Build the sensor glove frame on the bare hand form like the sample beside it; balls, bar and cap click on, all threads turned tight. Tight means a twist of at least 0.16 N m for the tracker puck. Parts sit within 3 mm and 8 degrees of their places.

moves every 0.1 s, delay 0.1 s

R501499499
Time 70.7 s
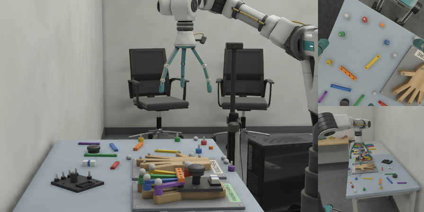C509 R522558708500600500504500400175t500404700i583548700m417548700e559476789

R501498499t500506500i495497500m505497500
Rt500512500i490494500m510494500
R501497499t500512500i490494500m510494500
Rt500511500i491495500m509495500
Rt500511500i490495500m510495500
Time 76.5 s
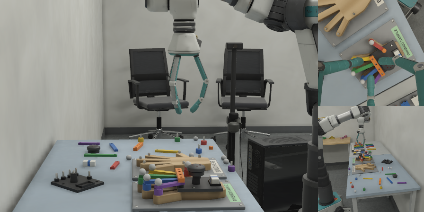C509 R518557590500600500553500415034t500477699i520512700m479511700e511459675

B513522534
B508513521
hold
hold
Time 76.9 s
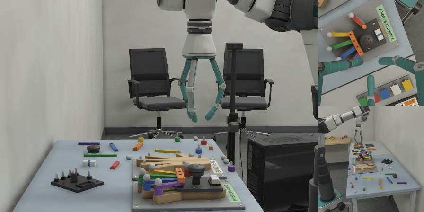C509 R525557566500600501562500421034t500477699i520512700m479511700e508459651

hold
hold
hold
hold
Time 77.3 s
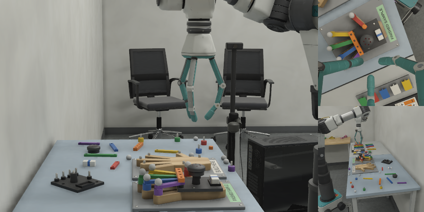C509 R524557567500600500562499421034t500477699i520512700m479511700e508459651

hold
hold
hold
hold
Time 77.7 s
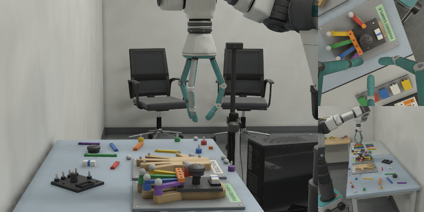C509 R525557566500600500562500422034t500477699i520512700m479511700e509459650

R501492503
R499485508500499500500
R495483523500496500500
R490486540500493500500
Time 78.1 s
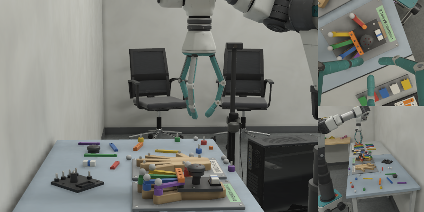C509 R524554569500600500563500422034t500477699i520512700m479511700e508458654

R485491556500491500500
R483494565500490500500
R482497569500489500500
R482498569501489500500e504513574
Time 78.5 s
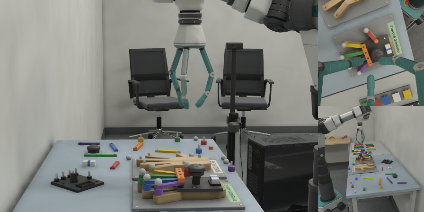C509 R518552589500600499571499430034t500477699i520512700m479511700e507459676

R482499569501489500500e509515573
R482498568501489500500e514517573
R482499569501489500500e518522573
R482499568501489500500e521530572
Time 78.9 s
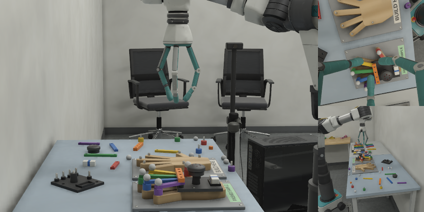C509 R512552609501600499579499438034t500477699i520512700m479511700e509463694

R482499568501489501500e525538571
R482499568501489501500
R483499569501489501500
R483498569501488500500
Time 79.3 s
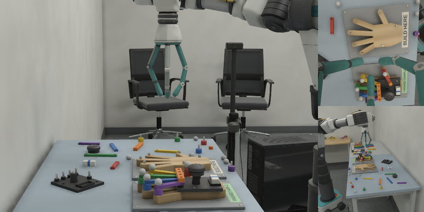C509 R504552635500600499587499450034t500477699i520512700m479511700e520478723

R487499570501488500500
R490499570501488500500
R496499571501489500500
R500499571501489501500
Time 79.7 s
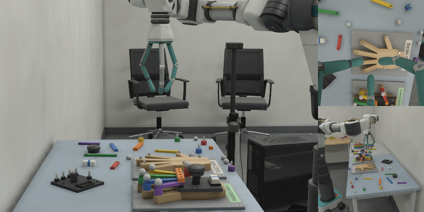C509 R500552659501600499593499463034t500477699i520512700m479511700e534492741

R506499571501489501500
R511499570501489500500
R516499570501489500500e560526530
R518499569501489500500e564511530
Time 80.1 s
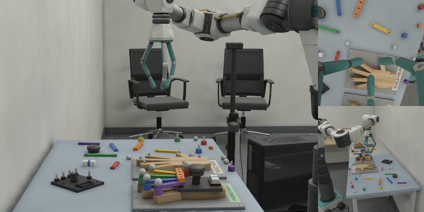C509 R502552683500600499597499475034t500477699i520512700m479511700e552505752

R520499570501489500500e568497529
R521498570501489500500e569486526
R521498569501489500500e569477522
R520499569501489500500
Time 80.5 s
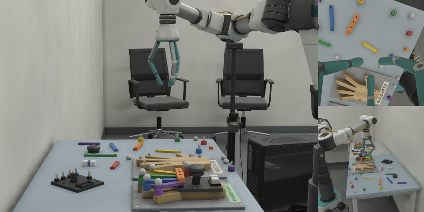C509 R507552704501600499599499486034t500477699i520512700m479511700e569504759

R520504569501489501500
R519512567501489501500
R518525561501490500500
R515537553501491500500
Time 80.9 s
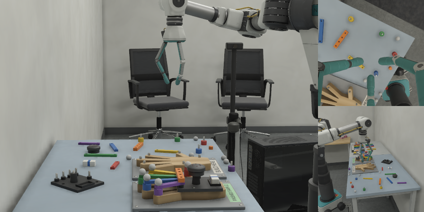C509 R514555730500600499600500500034t500477699i520512700m479511700e595500764

R512551541501493500500e531492501
R509560529501495500500e522496500
R506566517
R503568508
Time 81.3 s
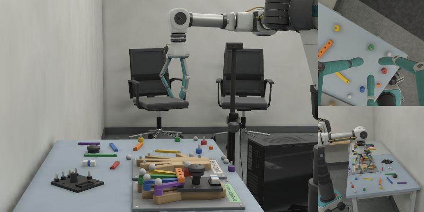C509 R517571741501600500600499507034t500477699i520512700m479511700e603499764

R501567502e497521498
R500562499500499501500e494524497
R500550498e493522497
R500536498e494514498
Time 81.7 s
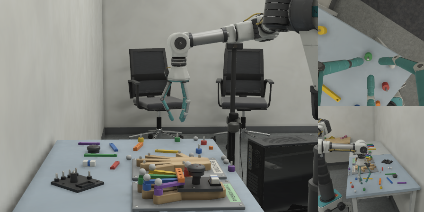C509 R518596743500600500600500508034t500477699i520512700m479511700e603506763

R501520498
R501508499
hold
R500499499
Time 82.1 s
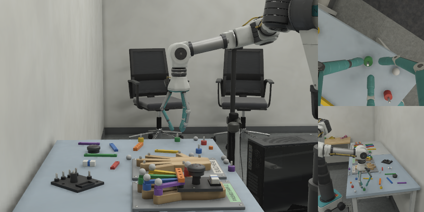C509 R518601743500600500600500508034t500477699i520512700m479511700e603507763

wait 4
R500498498
hold
hold
R500499498
hold
hold
R499505497
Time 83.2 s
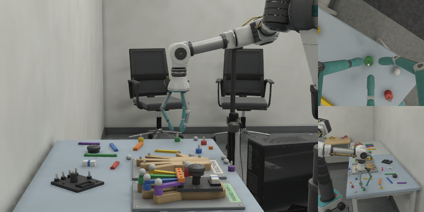C509 R517601742500600500600500508034t500477699i520512700m479511700e603507763

R498512495
R498518495
R499520496e491511498
R500519497
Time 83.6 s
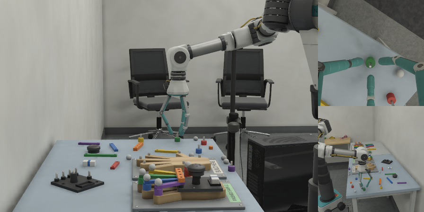C509 R517606741500600500600500508034t500477699i520512700m479511700e601509763

R500517498
R500511499
R500505499
hold
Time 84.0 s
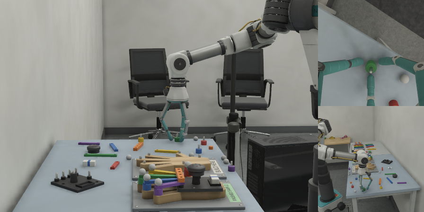C509 R517611741500600500600500508034t500477699i520512700m479511700e600510763

Rt500502500i497498500m503499500
Rt500505500i495497500m505498500
Ri495497500m505497500
Rt500505500i496498500m505497500
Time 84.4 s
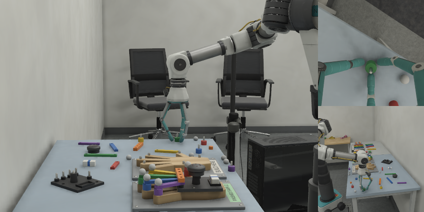C509 R517611741500600500600500508025t500481699i516509700m484509700e600510763

Rt500502500i497498499m503498499
Rt500506498i492496497m507496497
Rt500501499i498499499m502499499
Rt500505499i494496498m507496498
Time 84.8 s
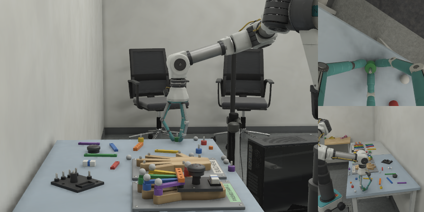C509 R517611741500600500600500508018t500484699i513508699m487507699e600510763

Ri494496498
Rt500505499
hold
hold
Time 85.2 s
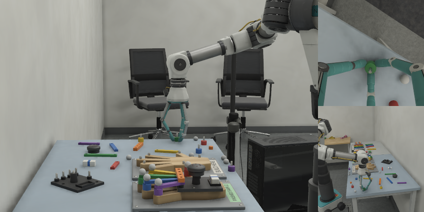C509 R517611741500600500600500508018t500484699i513507699m487507699e600510763

R500490498
R499480497
R497467490e498491502
R494459479e493491502
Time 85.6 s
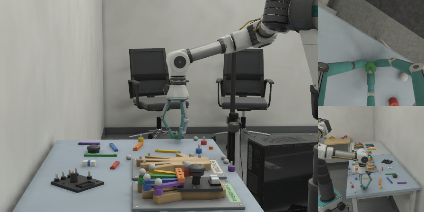C509 R517608741500600500600500508018t500484699i513507699m487507699e600509763

R488459463e480494501
R483465449e466495500
R480476439e454497498
R478485433e446500495
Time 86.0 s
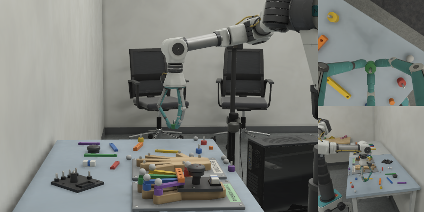C509 R512594726500600500600500508018t500484699i513507699m487507699e592506763

R478492431e441500492
R478496431e437498488
R478498431e434494484
R478498431e432489480
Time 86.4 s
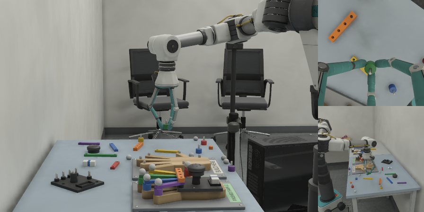C509 R505593706500600500600500508017t500484699i512508699m489507699e577506761

R478498432m504496499e431485475
R478499432e430481469
R478498432
R478498431
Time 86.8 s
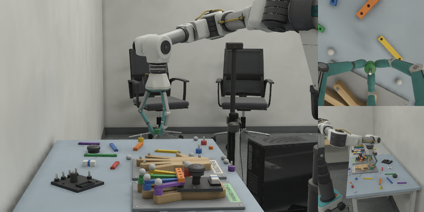C509 R496593680500600500600500508017t500484699i512508699m488507699e547499750

R478499431
R479500432i496495499m504495498
R480501435
R482501441
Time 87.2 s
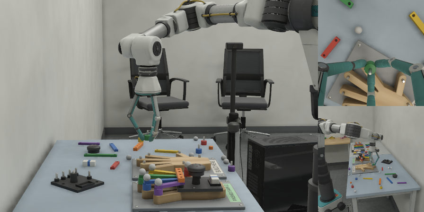C509 R490593660500600500600500508017t500484699i512507699m488507699e530492737

R486502453
R491504467
R496503482
R499501492
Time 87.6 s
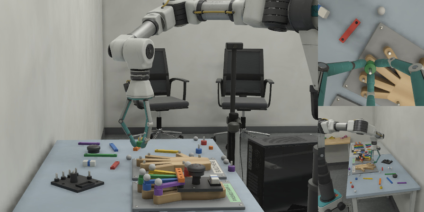C509 R485595644500600500600500508017t500484699i513507699m488506699e517488720

hold
hold
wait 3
R502499501
hold
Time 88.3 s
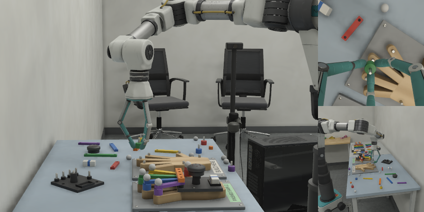C509 R484595643500600500600500508017t500484699i513507699m488506699e516488720

hold
R502498501
hold
hold
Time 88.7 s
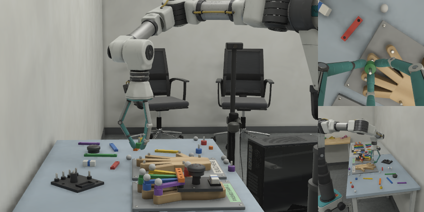C509 R485595644500600500600500508017t500484699i513507699m488506699e517488720

hold
R503504500
R504510501
R504514502
R503515502
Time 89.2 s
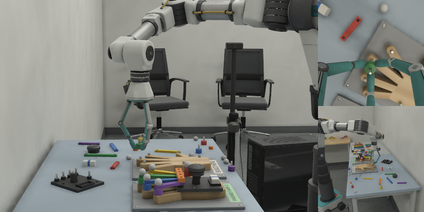C509 R485596644500600500600500508017t500484699i513507699m488506699e517489720

R502512501
R502509500
hold
R502502499
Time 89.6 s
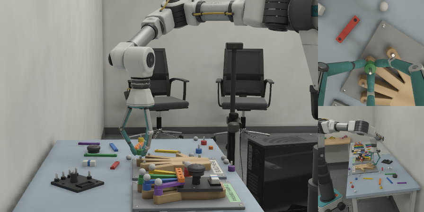C509 R485601645500600500600500508017t500484699i513507699m488506699e516490719

hold
hold
hold
R501501500
R501503500t500504499i496496499m503497499
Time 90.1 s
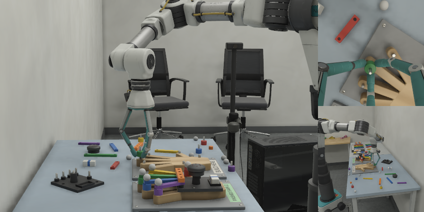C509 R485602644500600500600500508017t500484699i513507699m488506699e516490719

R501504500t500501500i499499500m501499500
Rt500499500i501500500m499500500
Rt500499500i501501500m499500500
Rt500498500i502501500m499501500
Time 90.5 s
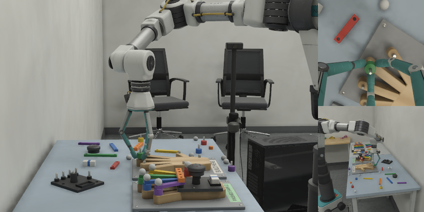C509 R485603644500600500600500508019t500483699i513508700m486507700e516490719

Rt500497500i503501500m498501500
Rt500494500i506503500m494504500
Rt500496500m493504500
Rm495503500
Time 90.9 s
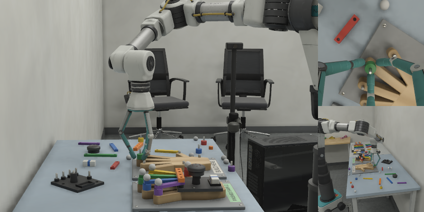C509 R485603644500600500600500508026t500479699i517509700m484509700e516490719

Ri501501500m499501500
R502497500
R502491502
R501484506
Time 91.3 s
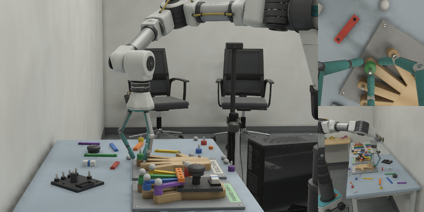C509 R485603645500600500600500508033t500477699i520511700m480512700e516490719

R501482522
R500485539
R500491556
R499495565
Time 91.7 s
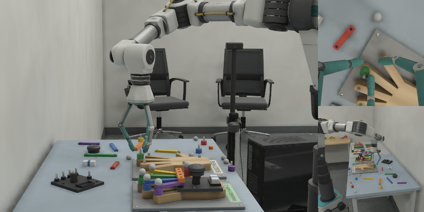C509 R485598655500600500600500508033t500477699i520511700m480512700e523491729

R499497569
R499498570
R499499571
R500499571
